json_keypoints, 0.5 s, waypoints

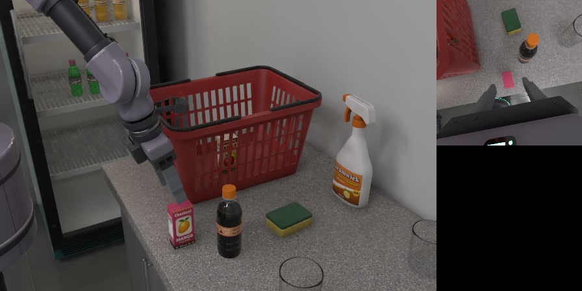R 85 -530 157, 21 -20 -96, -70 -71 0, 68. Camera -675 -883 696, 84 28 -47, 31 -95 -2
{"arm": {"points": [59.5, -505.1, 271.4, 115.3, -498.1, 156.6, 53.9, -560.9, 156.5]}}

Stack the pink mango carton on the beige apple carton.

{"arm": {"points": [75.9, -512.5, 177.8, 133.0, -507.9, 63.6, 71.2, -570.4, 64.0]}}
